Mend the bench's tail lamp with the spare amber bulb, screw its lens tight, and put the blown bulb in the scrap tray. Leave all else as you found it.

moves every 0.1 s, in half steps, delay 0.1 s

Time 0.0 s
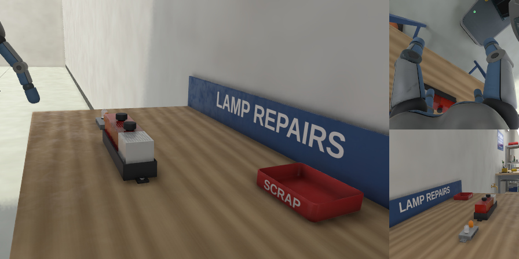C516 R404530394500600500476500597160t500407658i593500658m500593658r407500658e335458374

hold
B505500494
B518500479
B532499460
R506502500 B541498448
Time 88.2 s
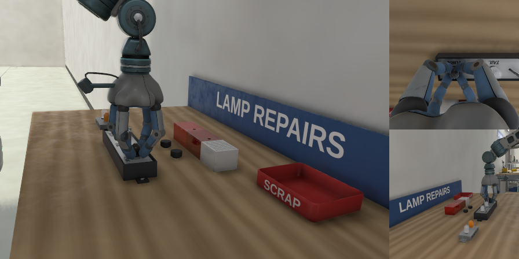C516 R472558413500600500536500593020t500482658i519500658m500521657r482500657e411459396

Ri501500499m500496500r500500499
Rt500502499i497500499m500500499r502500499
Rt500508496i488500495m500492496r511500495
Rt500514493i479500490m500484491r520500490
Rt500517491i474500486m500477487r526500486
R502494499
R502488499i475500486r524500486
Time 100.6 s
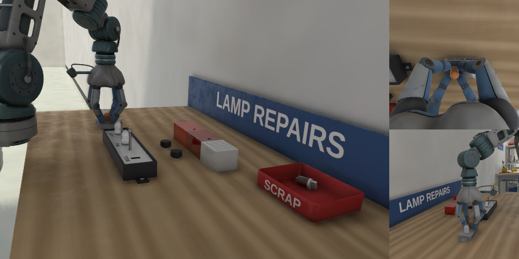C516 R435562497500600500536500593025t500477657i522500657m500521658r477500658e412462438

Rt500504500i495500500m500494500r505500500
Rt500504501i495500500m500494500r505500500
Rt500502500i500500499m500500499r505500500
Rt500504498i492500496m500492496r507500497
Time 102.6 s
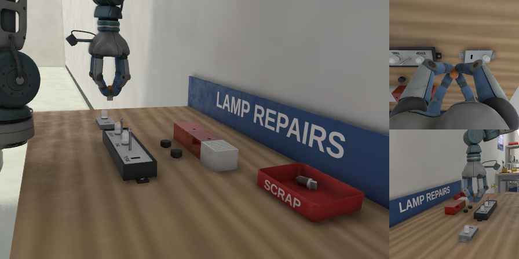C516 R443539479500600501536499593013t500483656i516500657m500515657r484500657e407458418

R547500399m501478487
R546500401t500513493i478500487m501477486r521500487
R546500401t500514492i475500485m501474484r524500485
R545500399t500516491i473500483m501472482r526500483
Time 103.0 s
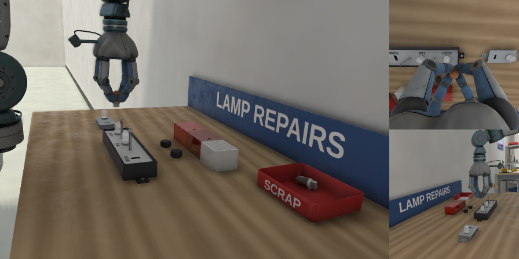C516 R452539458500600501535499593014t500483656i517500657m500515658r484500657e404458406

R545500399t500517491i471500482m501470481r528500482
R546500401m501470480
R546500401m501470480
R544500402
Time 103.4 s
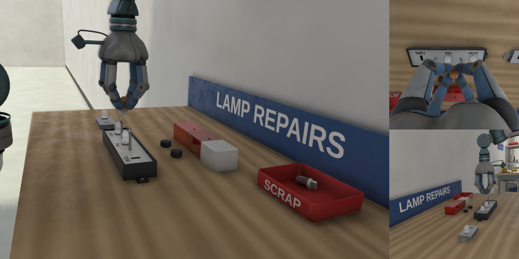C516 R462539437500600501535499594013t500483656i516500657m500515658r484500657e402458399

R541500410
R535506423
R527524444
R519544462t500514493i475501485m501473484r524501485
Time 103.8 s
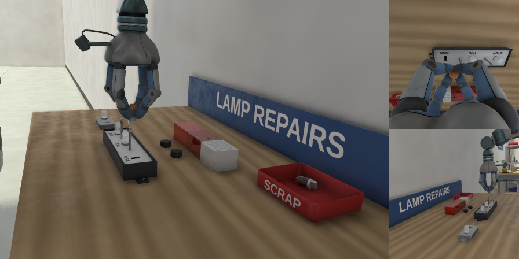C516 R470539418500600501536499593013t500483656i516500657m500515658r484500657e404458395

R510558481t500516491i473501483m501472481r526501483
R504558494t500514493i475501486m501474484r524501486
R500546500t500516491i473501483m501472481r526501483
R498530501i472501482m501470480r528501482
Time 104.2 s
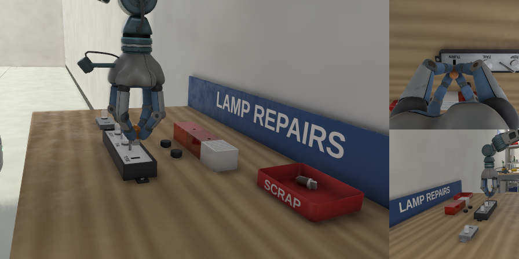C516 R472550413500600500536500593013t500483656i516500657m500515657r484500657e408459394

R498516501t500514492i475501484m501473483r524501484
Rt500511495i480501489m501478488r520501489
Rm501478488
Rm501478488
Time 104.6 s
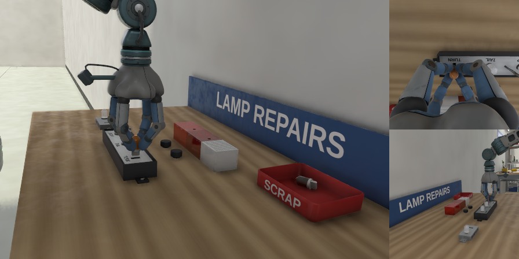C516 R472554413500600500536500593014t500483656i517500657m500515658r484500657e409459395

Rm501478487r520501488
R500502500m501478487r520501488
R503508501m501478486r520501488
R503512501m501478487
R501512502m501478487r520501488
R498510501m502478487r520501488
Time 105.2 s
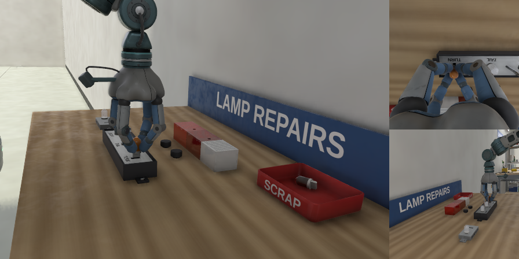C516 R473556413500600500536500593014t500483656i517500657m500515658r484500657e410459395

Rm502478487r520501488
Rm502478487r520501488
Rt500513493i477501486m502475485r523501486
Rt500512494i478501487m502477486r521501487
Rt500514493i476501486m502475484r523501486
R502506499t500515492i474501484m502472482r526501484
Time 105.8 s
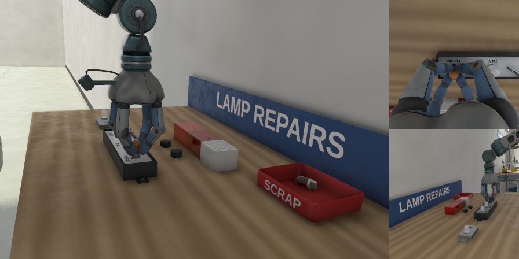C516 R472557413500600500536500593013t500483656i517500657m500515658r484500657e410459395

R502512499i473501483m502472481r526501483
R502516499i473501483m502472481r526501483
R502514499t500517491i471501482m502470480r528501482
R502516499t500519489i468501479m502467477r531501479
